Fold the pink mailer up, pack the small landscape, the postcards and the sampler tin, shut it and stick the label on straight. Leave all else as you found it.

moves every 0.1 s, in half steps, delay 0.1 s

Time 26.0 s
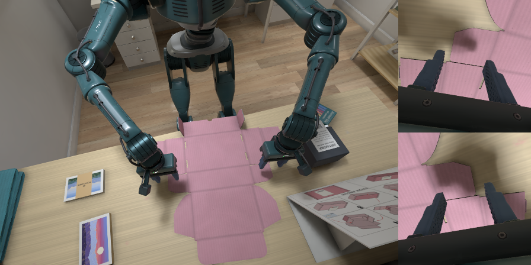C559 R465664303511599493401510489054e414593365 L553664313491599493401491489055e582589384

R509548495 L495546493497500500500e474522494
R511526499 L488526496
R517508501 L481508498
R526508503 L474508497
R532508502 L471508497
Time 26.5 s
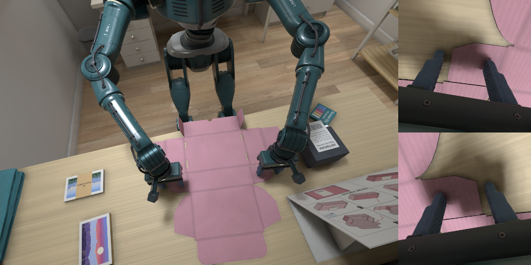C559 R467673301509599492401508490056e422597365 L552673311493599492401492489056e575594383

R524506502 L476506498
R516506503 L483506499
hold
hold
R516498503500500490500 L486498499500502510500
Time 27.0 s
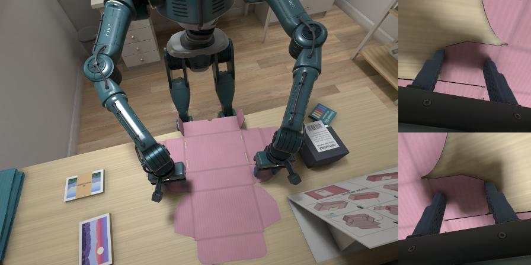C559 R469673301508599492401507490056e423597365 L550673310494599492401493489056e574594382

R517488501501500486500 L483488499499502514500
R519480502503498480500 L481478498497500520500
R520470503502498476500 L480470499497500523500
R522464505501500473500 L477464500497502526500
R527460504503500471500 L473460499497502529500
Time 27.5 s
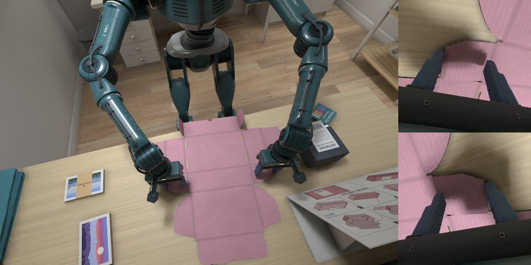C559 R470670301518598493402517490057e419597365 L550670310484598491402483489057e578593384

R536458506504498473500 L464456497497500529500
R539458506503498474500 L461458497497500526500
R504478501500500490500 L493478499498500512500
R467504496499500507500 L530504504502500494500
R458540497499500514500 L542540505503500487500e496504499
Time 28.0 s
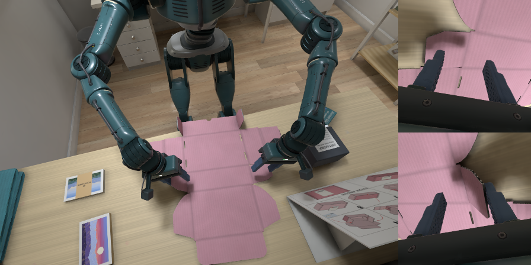C559 R474661302535594495407534490055e414596367 L545661310467594489407466490055e584592386

R468564498498500512500 L532564502502500488500
R502548501501500496500 L498548499499500504500
R530510501502500481500 L468510498496500517500
R543474504502500478500e500498500 L460474496497500520500
R542454505501500483500 L460456496499500517500
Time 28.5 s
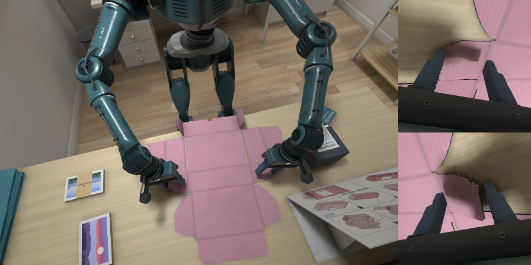C559 R471670301534594495406534490054e415600368 L548670310467594489406466490055e582596386

R545454505500500490500 L455454495498500512500
R552464506501500493500 L447462496499500507500
R560478505501500496500 L441476494
R563492505501500496500 L437492493499500504500
R562510506501500493500 L438510494499500507500
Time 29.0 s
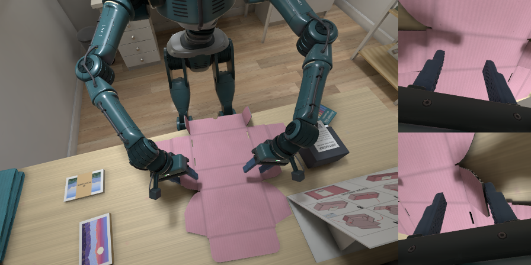C559 R484660303543590496410543490055e417598366 L535660309459590488410457490055e580594385

R556526507501500493500 L447526496499500507500e463516488
R546540506502500491500 L455540495498500509500e462522493
R530540504501500493500 L471538497499500507500
R497488500498500506500 L503486500501500496500
R468428498498500522500e473444486 L532426502502500478500
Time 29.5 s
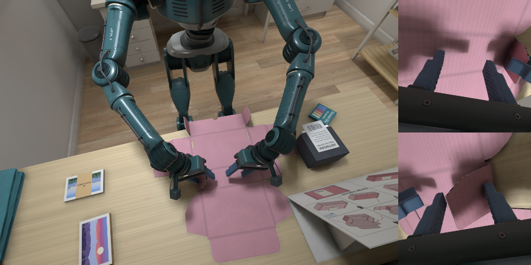C559 R497667305548587497413548491054e426602366 L522667308453587488413452491055e572597382

R448406494497500539500e479416481 L552406511506500461500
R440424498498500550500 L556426522512502450500
R432464499500500557500 L563464540521504445500
R429496502503500554500 L563494553527504450500
R453506504504500534500 L540504540519502469500
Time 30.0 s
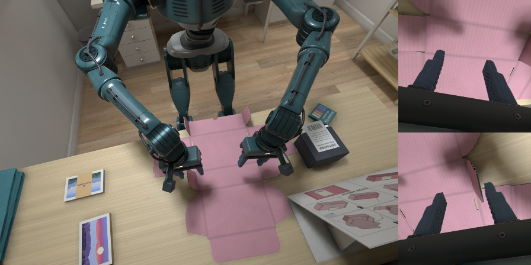C559 R484650304515599495402515490054e426587362 L534650312486599496402485489055e575582380

R482502501
L500502503503500497500
L500502500
hold
hold
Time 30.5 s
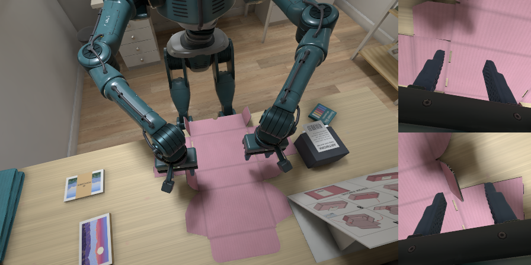C559 R478651304501600497401500490054e428585361 L540650317499600505401500489055e573581380

hold
hold
L500500503
hold
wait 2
R527500509497498500500 L543524494492498504500e534504512
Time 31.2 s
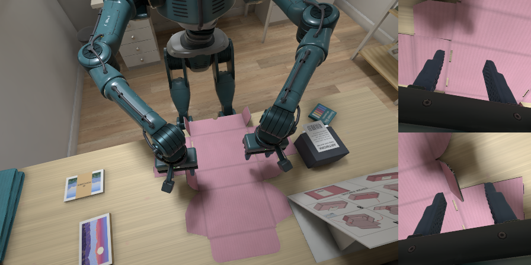C559 R478651304501600497401500490054e428585361 L540650318499600505401500489055e574581380

R553500514493496499500 L587546488484496510500e570514531
R566504517493496499500 L602558487483496512500
R564510516494498501500 L586558489484496510500
R553524514496498499500 L549560493491498505500
R545534511 L518560497
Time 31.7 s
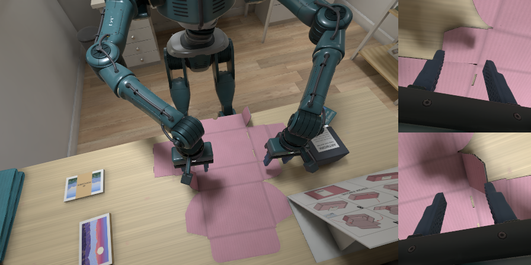C559 R491652308501600492401500487054e434586361 L558661315492599494401491487055e587586386

R532542508 L498552499
R518544507 L494538498
R507540503 L481520498
R502534501 L470508496
R500530500 L463500496
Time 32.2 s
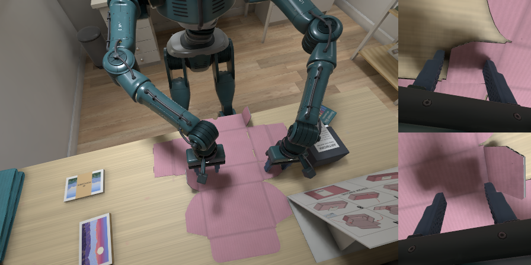C559 R498663310501600492401500487054e442593363 L558673315491599492401490487055e583593386

R500530500 L463500496
R500528500 L463500496e481494492
R500530500e512510502 L465500495
R500532500 L477502497499500502500
R498532499 L493504499
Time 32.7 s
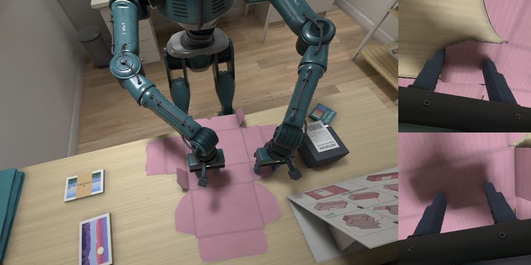C559 R498671310501600492401500487054e444596363 L549673313492599492401491487055e578592383

R500522500 L499506502
hold
L496506499
L491506498
L488506498
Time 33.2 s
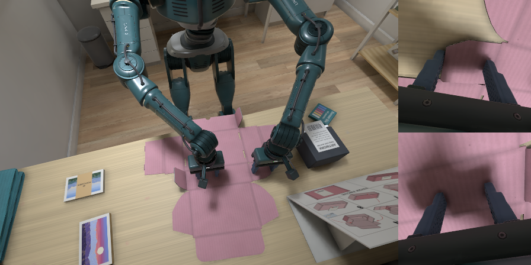C559 R498673310502600491401500487054e445597364 L548673313492599491401491487055e577593383

L484504497
L484496497499500507500
L486486499499500514500
L486480499498502519500
L486476499498502522500
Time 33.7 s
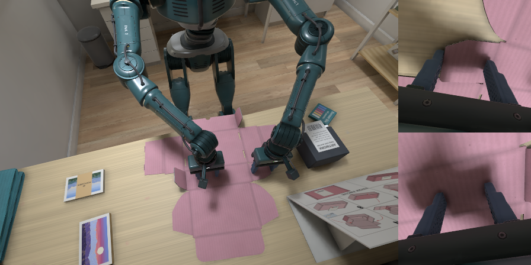C559 R498673310501600492401500487054e445597364 L547671313488599491402486487056e580592384

L483472496497500523500
L480466497498500524500
L473458496497500526500
L475458496497500523500
L503478500499500507500
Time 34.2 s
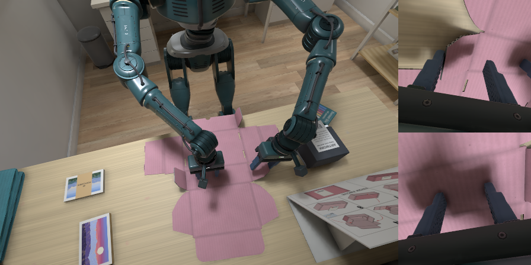C559 R498673310502600491401500487054e445597364 L544663313470595489406469487055e585592386

L532500502501500493500
L530508501502500491500
hold
hold
hold
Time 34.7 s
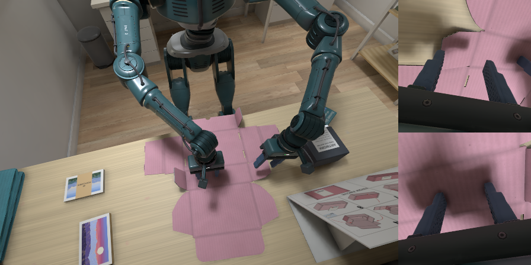C559 R498673310502600491401500487054e445597364 L547661313470595489406469487055e587591388

hold
hold
L500504497
hold
L500502497
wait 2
R490472497
R479430491501500498500
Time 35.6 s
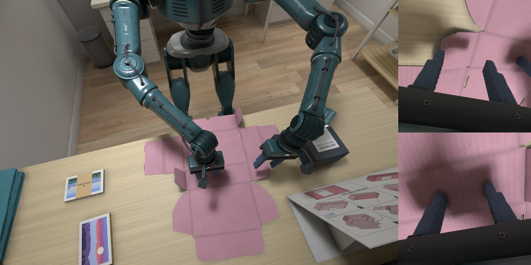C559 R498673310501600492401500487054e443596364 L547661313470595489406469487055e587591387

R463410483500502490500 L504502498e498490496
R447422486501502483500 L507504501500502497500e498496499
R429442484503502474500 L511510499e497504497
R420462482505502468500 L513516500501504496500
R424490485505502468500 L513524500
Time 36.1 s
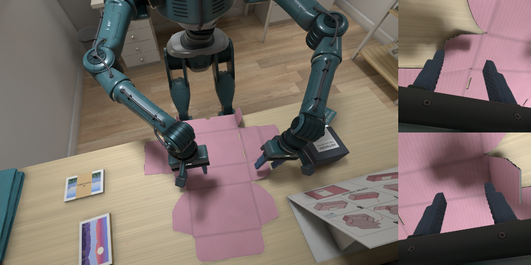C559 R484654306516598493402515488054e420589363 L549663313471595489405470488055e586591387

R441514491504502470500e433520523 L512532502500500497500
R478536498503500471500e465532518 L510534500
R514546501504500473500e496540512 L501530498500500500500
R530532504504500483500e510524503 L481516498500500513500
R529506503e513506497 L464498497498500524500
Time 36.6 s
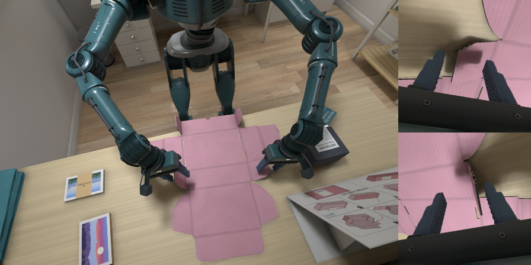C559 R476659304540591496409540490054e411596367 L550670313473596490405472489055e585594387

R529492503 L463474496497500520500
R532494505 L460458496498500512500
R533498504498500499500 L453454495499500507500
R533500504500500497500 L445462495
R536504503501500496500 L441478494500500503500
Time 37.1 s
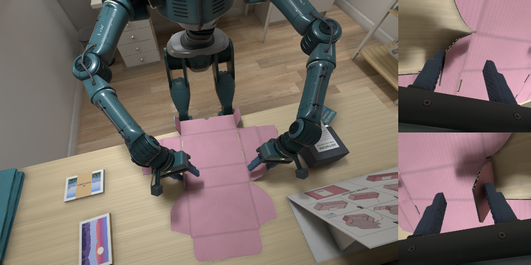C559 R485659305543590496410543490055e416597366 L539662312459591488410458490055e584594386

R533510504501500496500 L437492493499500504500
R533518504499500494500 L438512494499500507500e466506488
R533524504499500494500 L443526495498500509500
R530536504501500493500 L455540495498500509500
R522536502 L471540497499500507500
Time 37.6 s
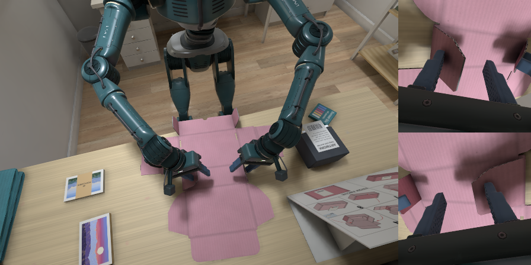C559 R493662306547588496412546490055e421600366 L524662310455589488412454490055e576595383

R496486499501500506500 L503488500501500496500
R467426496498500522500 L532428505502500478500
R448406494496500537500e482422481 L551406510506500461500
R440424498495500550500e499420482 L556424522512502450500
R433466500500500557500e523440485 L561462539523504446500
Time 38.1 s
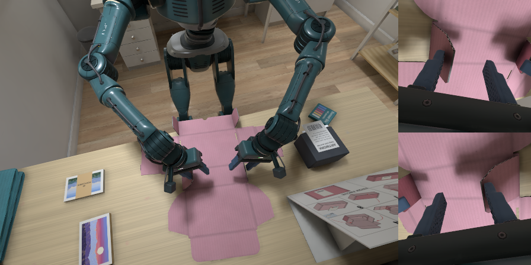C559 R488653306531595495405530489054e421589363 L528653311471595491405470489055e577584382

R431498503503500554500 L563494553527504450500
R453506504504500534500 L541504538518502468500
L516502515507500488500
R497500500
hold
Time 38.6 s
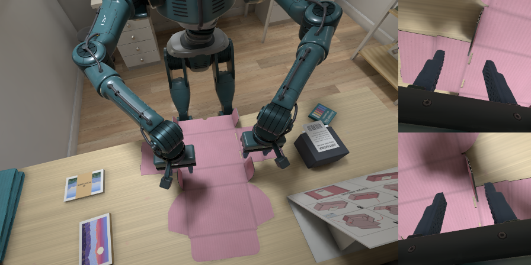C559 R477651306501600496401500489054e425584362 L538650319499600505401500489055e575579380

hold
hold
L499500502
hold
L500500503
hold
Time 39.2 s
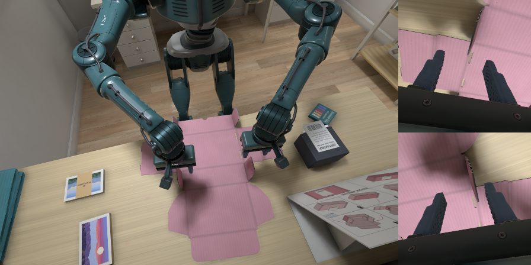C559 R477651306501600496401500489054e425584362 L538650320499600505401500489055e575579380

L500500500
hold
R494524501501500496476 L490512502505504504475
R484564500502498488500 L478534508510508510500
R480586499501498486500 L474548510511510512500
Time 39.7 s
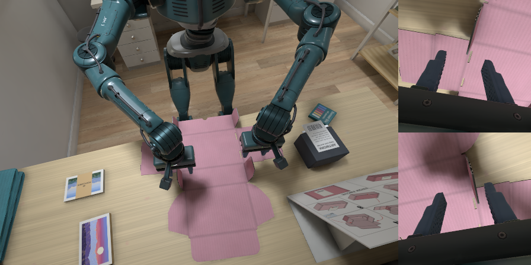C559 R477654306503600497401503489050e424585362 L537652320497600507400498491046e574580380

R487576497 L483548505e477526494
R496548499500500497500 L493534502
R500522500 L500516500500500500500
R500504500 L500504500
hold
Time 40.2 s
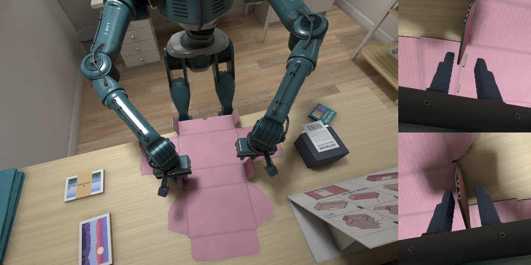C559 R474668306509600498401508488030e423595364 L534661321493599512400494494030e570586379

hold
R500500500500500500469
hold
hold
hold
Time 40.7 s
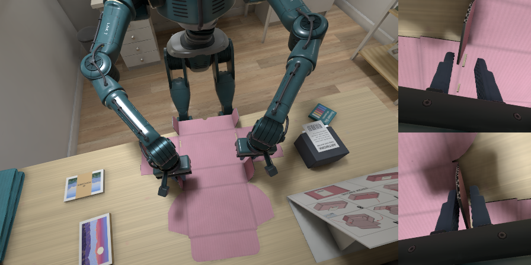C559 R474668306509600497401508488012e423595364 L534661321493599511400494494030e570586379

hold
hold
R499498502488500498500
R498492506470500496500e437482511
R497490510454500494500
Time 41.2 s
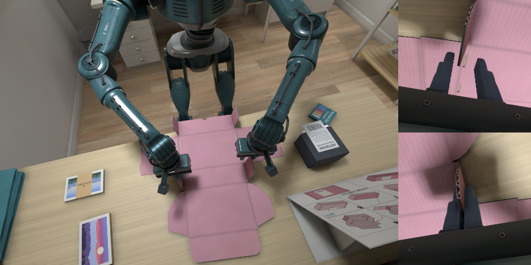C559 R474668306509599491401508488002e421595364 L534661321493599511400494494030e570586379

R499492514449498493500
R500494516449498493500
R502496517450498495500
R502498517450498495500
R502500517449498493500
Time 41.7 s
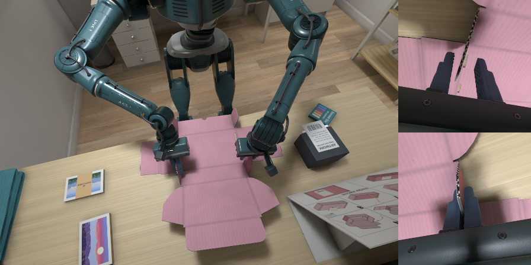C559 R474665310514584448401507484002e403593370 L534661321493599511400494494030e570586379

R500502513459498493500
R499504507
hold
hold
R500508500499500502500
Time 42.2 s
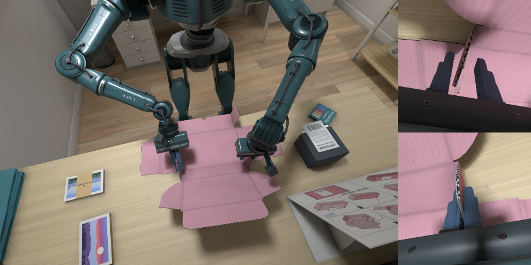C559 R473664312517570430402507482002e398599375 L534661321493599511400494494030e570586379

L500500500500500500470
hold
hold
hold
hold
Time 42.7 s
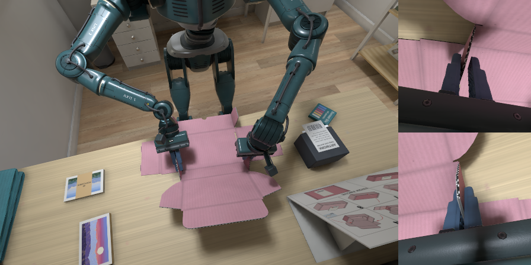C559 R473664312517569430402506482002e398599375 L534661321493599511400494494003e570586379

hold
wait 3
L501500498500500500500
L503500497
hold
hold
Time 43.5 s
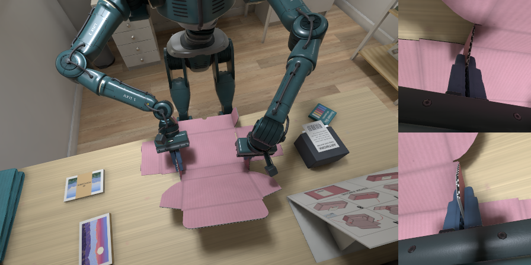C559 R474664312517569430402507482002e398599375 L534661321493599512400494495002e570586379

hold
R500500500500500500500
hold
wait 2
R498500499499500502532
hold
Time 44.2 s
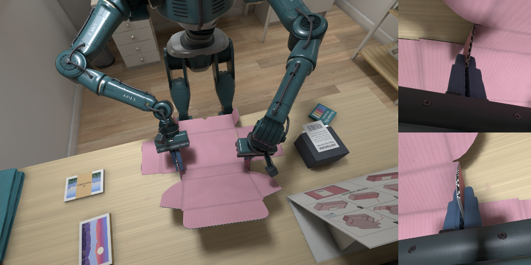C559 R474664312518569430402507482002e398599375 L534661321493599512400494495002e569586379

hold
hold
hold
hold
R499496507 L502502501493500499500
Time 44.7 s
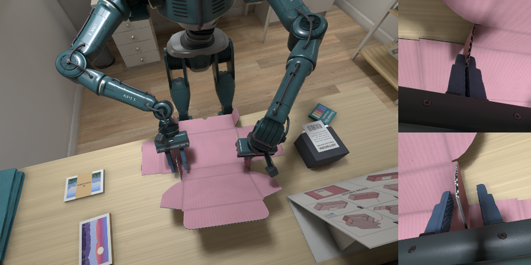C559 R474664312517569430402506482034e398599375 L534661321493599512400494494002e569586379

R494480526502502501500 L501504508476500498500
R491466544503502503500 L500504516460500496500
R490452567511504506500 L501508521453500495500
R488446588522508510500e483460499 L498512524451500494500
R488456604522508510500e486466499 L498516524448500494500
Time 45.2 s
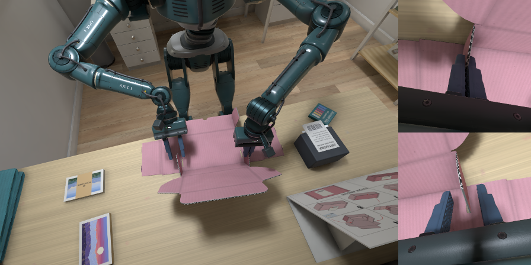C559 R471654327512576436401504486034e393594376 L534661325498597477400497496002e586581385

R488478611515506510500e490488502 L497520526451500494500
R487506605503504505500e492514509 L497524526451500494500
R490528592493502499500e493532515 L498528524454500494500
R493546569488502493500 L497522516471502497500
R498554544485502490500 L498516509
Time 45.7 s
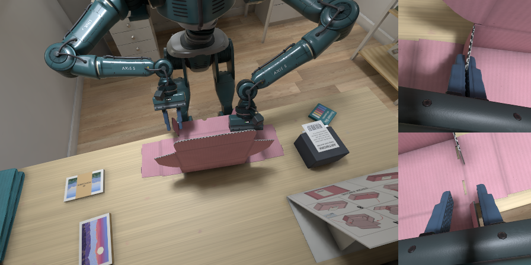C559 R469655351508577437401501488034e391595378 L533664330503578437400501497002e592584389

R499556530483500489500 L499512504504500501500
R499556527482500488500 L499512504504500501500
R498538519486500492500
R501514508
hold
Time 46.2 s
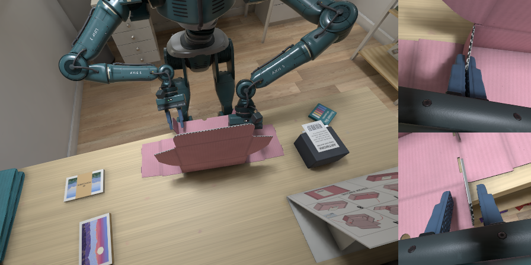C559 R468667358514566427401509489034e389608385 L533664330502576435400500497002e592586390

R501500498
hold
hold
hold
R500500497
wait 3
R500500500500500500466
hold
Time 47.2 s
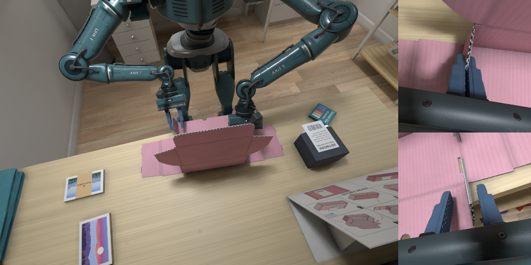C559 R468667357514567427401509488034e389608385 L533664330502576435400500497002e592586390

hold
hold
hold
hold
hold
